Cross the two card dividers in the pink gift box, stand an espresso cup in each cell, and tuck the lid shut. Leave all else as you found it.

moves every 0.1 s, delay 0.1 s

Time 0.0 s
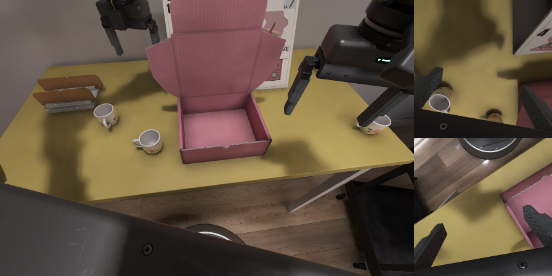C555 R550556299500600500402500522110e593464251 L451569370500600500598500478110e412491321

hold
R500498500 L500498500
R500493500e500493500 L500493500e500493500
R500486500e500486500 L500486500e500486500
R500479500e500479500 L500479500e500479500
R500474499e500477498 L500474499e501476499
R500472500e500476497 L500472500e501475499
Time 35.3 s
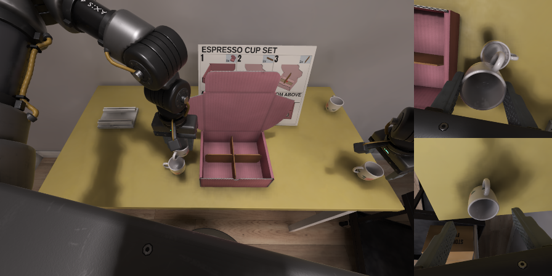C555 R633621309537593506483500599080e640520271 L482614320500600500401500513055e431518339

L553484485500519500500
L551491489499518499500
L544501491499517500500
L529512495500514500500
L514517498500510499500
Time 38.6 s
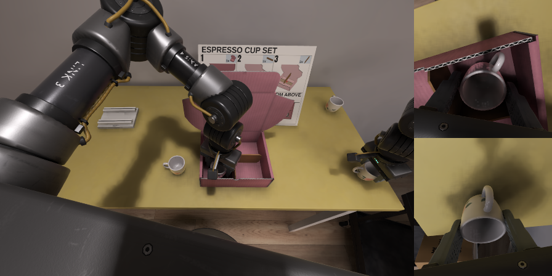C555 R639637310537593506483500599055e645536270 L510636312500600500414500551063e465536339

R495473501500496501500 L500494500
R486464503500488501500 L499483500
R471468505499482502500 L499469500e495472496
R456480507499479502500 L499460499500501500500e495464493
R445493509499479501500 L498459500501509502500
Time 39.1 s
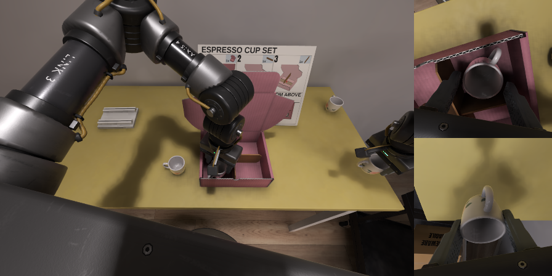C555 R632624311534593511467500595055e645529267 L509629312500600500414500551063e464531339

R440500509500479501500 L497465501503522504500
R440501507500479501500e474494533 L492475502504533506517
R441498503500478501500e471493532 L485482501504537507500
R442493504500479500500e467489533 L478489501503538508500
R442489508500483500500e463488533 L473497501503538508500
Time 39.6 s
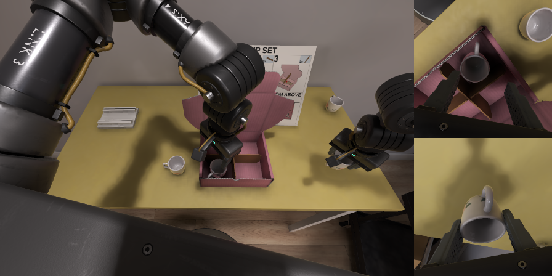C555 R604623314527594522436500577055e633525281 L505615313494600507444491582072e464515334

R443486514501487500500e457485533 L470503502502538509500
R444485517501489500500e454484530 L470505503501538510500
R445484518501490500500e447478527 L473503504501537511500
R446485518500491500500e445474522 L477502503500537511500
R446484518501492500500e445475518 L478499499499537512500
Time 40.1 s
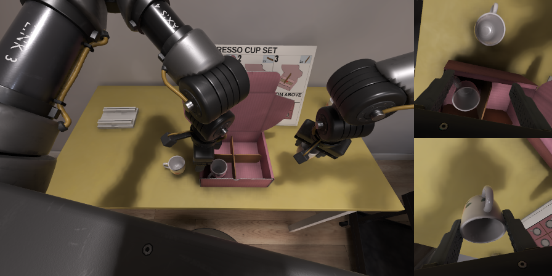C555 R577616321522593528422500562055e613517296 L492616314485598516505484599080e464512332

R446485518501493500500e450484516 L476496494499536513500e513487489
R445485518501494500500 L474499490499536514500e521485485
R446486519500495500500 L475507491498534514500e523496489
R448491518500496500500 L479515496497528512500e518512498
R450499518501497500500 L485518501498521509500
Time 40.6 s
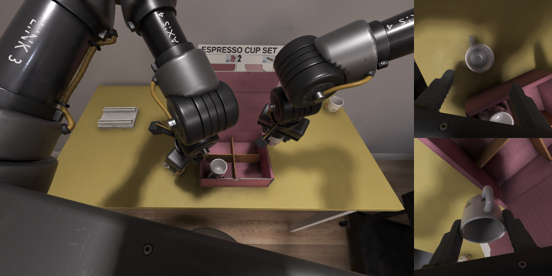C555 R551609331520593531416500553055e588509304 L481617311477594525562494579080e471508329

R458507515501497500500 L491515504499513506500
R474514509 L497508502499506503500
R488513504
hold
R500502500
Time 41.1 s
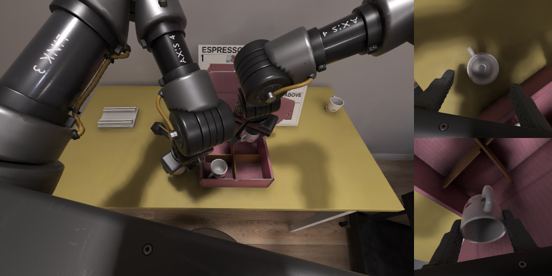C555 R537614335519593532414500551055e572513309 L478622312474593527574501567080e475514329

L500500500
R500500500
R500501500 L499502501
R501511500500500499500 L497510503
R501523500 L495521505
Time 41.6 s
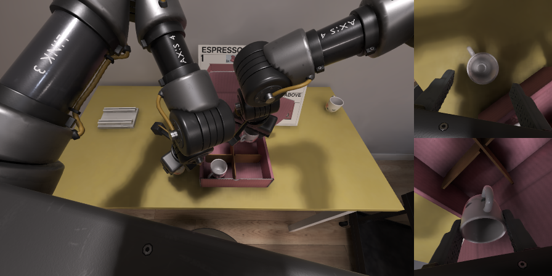C555 R537614336519593532414500551055e572514309 L478622312474593527574500568080e475514330

R500533500 L492528507
R499537501 L492530509
R500536500 L492527508
R500532499 L494522506501500499470
R500523499 L496513503
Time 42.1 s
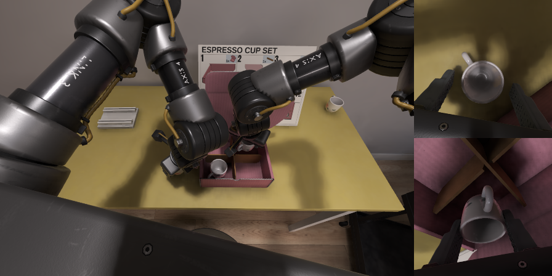C555 R537630335520593532414501551055e570526313 L474635316474593527573500568080e474527334

R500516499
R500508500
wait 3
L500499500500500500493
hold
hold
L500500500
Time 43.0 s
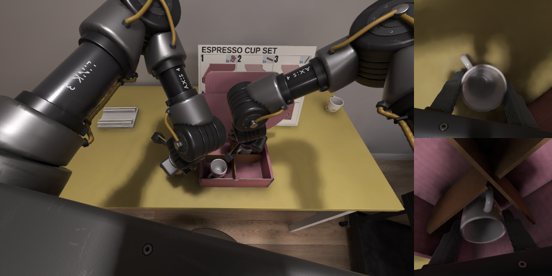C555 R537636336519593532414500551055e569532314 L474637316475593528574499568055e473531336

L500500500500500500504
R500500500500500500510
R500500500500500500507
hold
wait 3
R500493500 L500494500
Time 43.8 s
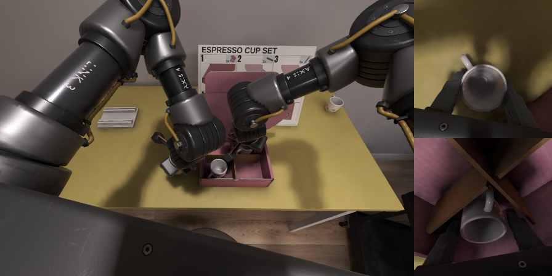C555 R537636336519593532414500551065e569532314 L474637316475593528574499568055e473531336

R500481500 L500485500
R501466500 L502472501500503500500
R501455499 L505462501499508500500e490458491
R509452494 L515459506499513500500e487454490
R524457486 L527463513499516500500e488460489
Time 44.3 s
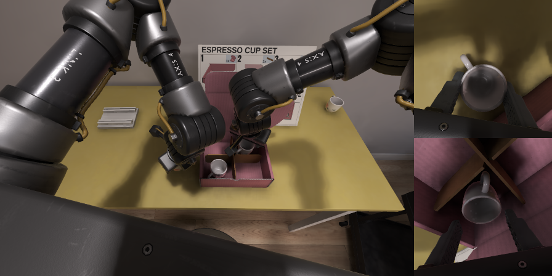C555 R537625336519593532414500551062e571523312 L474628317476593529576499565055e471521334

R539470479500500500518e538469482 L539469519499519500500e491470491
R550483475e546478482 L547472523499523499500e493477492
R556494472e551488482 L549476523500525499500e495484493
R558496472e555494479 L548478525500525499500e498488494
R557493476e558494474 L545485524501524500500
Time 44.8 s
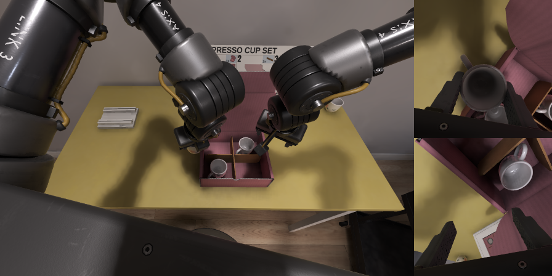C555 R555612326519593533414500551080e589510304 L492613325487594533593500536055e466507330

R557488482e560494468 L541495522502522500500
R558484488e563492459 L532506517502519500500
R558480492 L518515509502514500500
R557479491 L507515503501509500500
R554481487 L500509500
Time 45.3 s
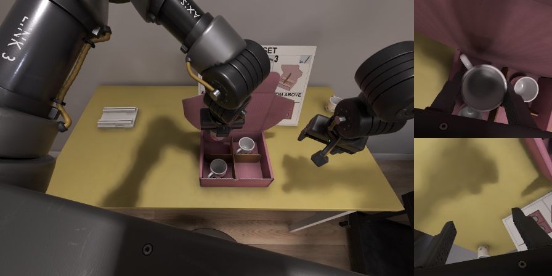C555 R583606318519593533414500551080e618507287 L509612335499593537600500503055e468508329

R547486485
R537490488e532504460
R523494492e518502474
R510497497e508500488
Re501500498
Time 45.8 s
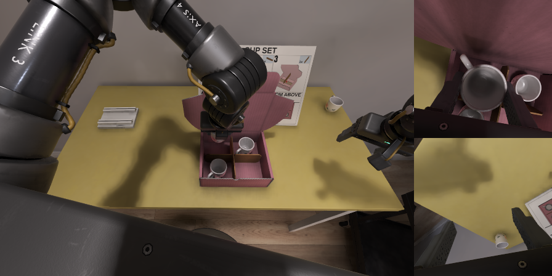C555 R603599312519593533414500551080e638508265 L510614335500593538600500499055e469510331

hold
hold
L500511499
L500523500
L500535500
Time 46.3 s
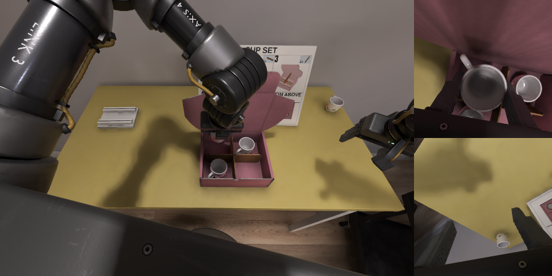C555 R604599312519593532414500551080e638508264 L510615335500593538600500499055e469511331

L500537501
L500536499
L500531499
L500524499
L500516500
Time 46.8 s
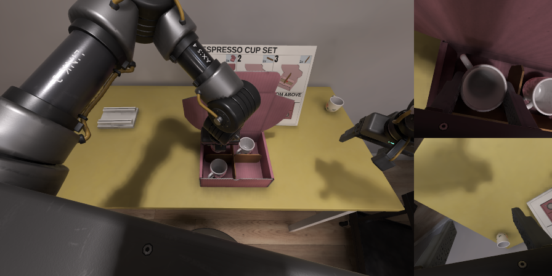C555 R604599312519593532414500551080e638508264 L510632335500593537600500499055e474525334

R500500500 L499508500
L499503500
hold
hold
hold
R505501503501508503500 L500500500500500500510
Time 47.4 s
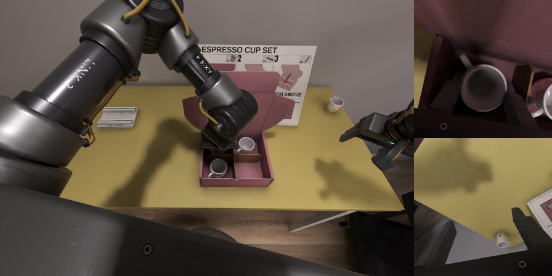C555 R604599312519593532414500551080e638508264 L510636335500593538600500499055e475529335

R511503507502517506500 L500500500500500500508
R517506511504527510500
R521508513505534512500 L501498500
R523508514506538513500e508510494 L500490500
R523507514506540513500 L500479500
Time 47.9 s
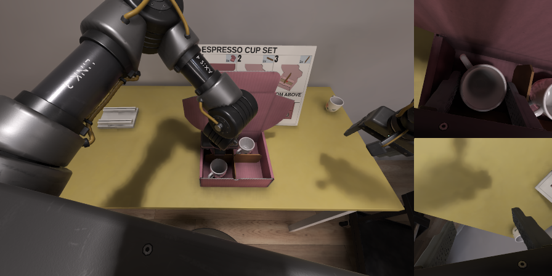C555 R610601316518593530434489574080e641512262 L510636335500593538600500499063e475529335

R522507513505540512500 L499467500
R522508513505540512500 L499461499
R523508514506541512500 L497459493e493462489
R523508514506541512500 L494462486
R523507514506541512500 L491464478
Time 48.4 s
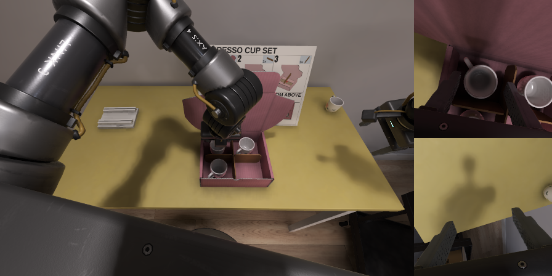C555 R621605322518595526498473596080e644518261 L509622334501593538600500499063e471517332

R523507514505541511500e502508502 L489467475
R522507515505541510500e500507505 L490474478
R522508515505541510500e500509506 L492481485
R522508515506541510500e501510505 L496490492
R523508514505541510500
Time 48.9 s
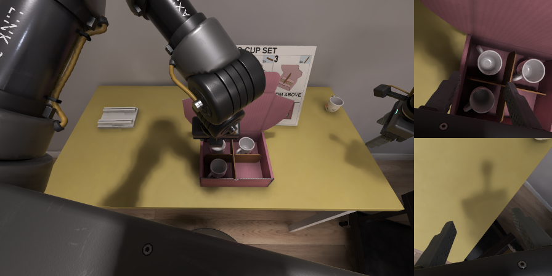C555 R632609330517596522565472571080e645522263 L505607324501593538600500499063e470503326

R523508514505541509500
R523508514505541509500
R522507514505541509500
R522507514505541508500
R522507515505542508500
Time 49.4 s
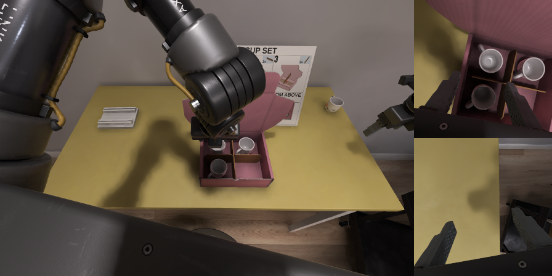C555 R643613336516597519598482510080e645528267 L505606323500593538600500499063e469502325

R523508514505541508500
R523507514504541507500
R522507513504538506500
R517505511503530505500
R512504508503521503500
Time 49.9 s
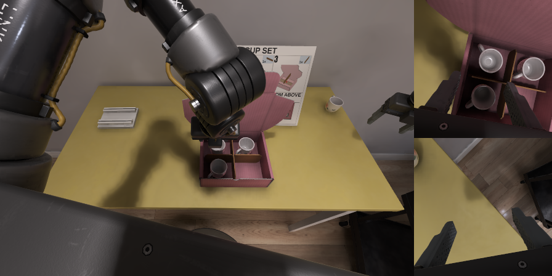C555 R654617343515598515583496445080e642534274 L505606323500593538600500499063e469502326

R506502505501512502500
Re497498503
hold
hold
hold
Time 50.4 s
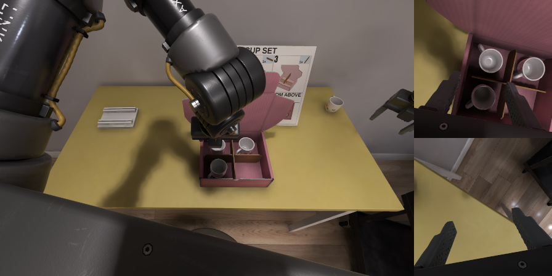C555 R657618345514598514570500429080e640535277 L505606323500593538600500499063e469502326

B501500505
B504500519
L499500501 B509500538
R498500503500499499500 B513501553
R497500504 L497501503 B514501560
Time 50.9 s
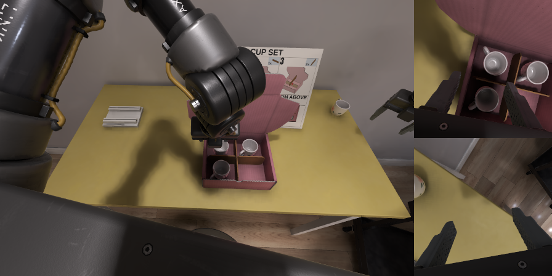C555 R657618346514598515571501429080e639535278 L504606324500593538600500499063e469502327

R497500503 B513501556
B510500544
R501499497 B506500524
R503499496
R503500496 L502499498
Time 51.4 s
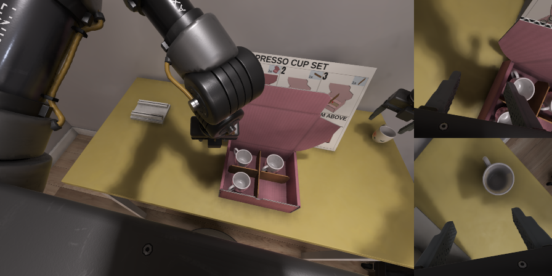C555 R657618346515598514571499430080e640535276 L505606323501593537600500499063e470502325

hold
hold
hold
hold
L500500500
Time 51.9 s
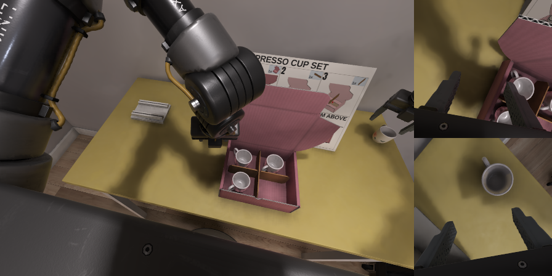C555 R657618345515598515571500430080e640535276 L505606323500593538600500499063e469502325

hold
hold
hold
R509502501
R519503501
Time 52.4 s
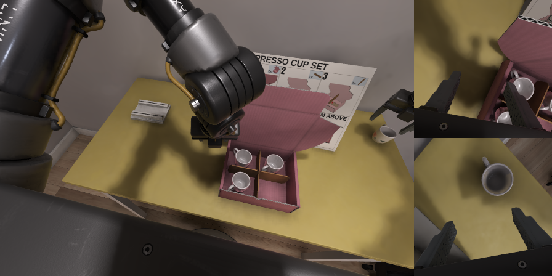C555 R657618345515598515571500430080e640535276 L505606323500593538600500499063e469502326

R530501501500501500500
R532497501
R525502502
R513509502
R504510502
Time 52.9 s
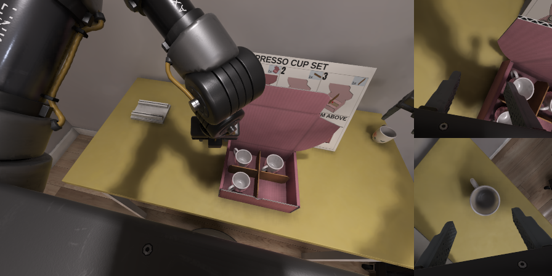C555 R669618346515598515571500429080e638537279 L505606323500593538600500499063e469502326

hold
hold
hold
hold
hold
